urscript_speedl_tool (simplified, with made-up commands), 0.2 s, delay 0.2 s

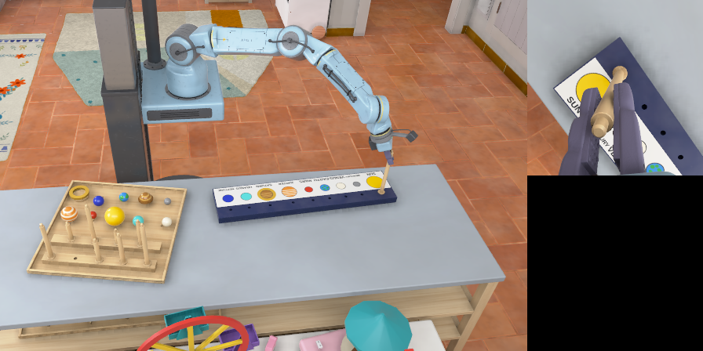R 452 1030 1300, 43 90 -11, -22 -1 -98, 11. Camera 1199, 3 65 76, 100 -5 0

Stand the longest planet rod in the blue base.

speedl(in_tool([0.024, -0.002, -0.043, 0.00, 0.00, 0.00]), a=5)
rq_move(178)
